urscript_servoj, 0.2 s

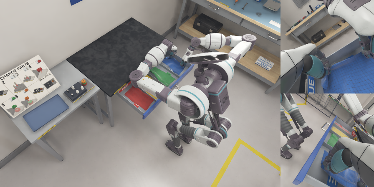R joints 118 99 -95 134 116 -60 -67, 413 -346 781, 1 1 -100, 0 100 1, 0, tips 19 52 153, 30 61 154, 5 61 154. L joints 109 4 -81 95 73 -62 0, 578 -350 784, 0 -1 -100, -1 100 -1, 0, tips 25 -57 152, 30 -75 152, 6 -61 155. Torso joints 279. Base. Camera -5 928 2158, 31 -44 -84, -75 -66 7
servoj([2.0564, 1.7206, -1.6602, 2.3395, 2.0219, -1.0483, -1.1611]) # right
rq_move(255) # right
set_thumb([0.019, 0.052, 0.153]) # right
set_index([0.030, 0.061, 0.154]) # right
set_middle([0.005, 0.061, 0.154]) # right
servoj([1.8941, 0.0619, -1.4133, 1.6666, 1.2770, -1.0743, -0.0014]) # left
rq_move(255) # left
set_thumb([0.025, -0.057, 0.152]) # left
set_index([0.030, -0.075, 0.152]) # left
set_middle([0.006, -0.061, 0.155]) # left
set_torso([0.279])
set_base([0.000, 0.000, 0.0000])

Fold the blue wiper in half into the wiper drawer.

servoj([2.0488, 1.7234, -1.6657, 2.3385, 2.0176, -1.0414, -1.1699]) # right
set_thumb([0.025, 0.082, 0.140]) # right
set_index([0.028, 0.041, 0.145]) # right
set_middle([0.007, 0.052, 0.149]) # right
servoj([1.8884, 0.0598, -1.4173, 1.6664, 1.2686, -1.0701, 0.0009]) # left
set_thumb([0.025, -0.082, 0.140]) # left
set_index([0.030, -0.064, 0.148]) # left
set_middle([0.007, -0.051, 0.150]) # left
set_base([0.000, 0.000, 0.0001])
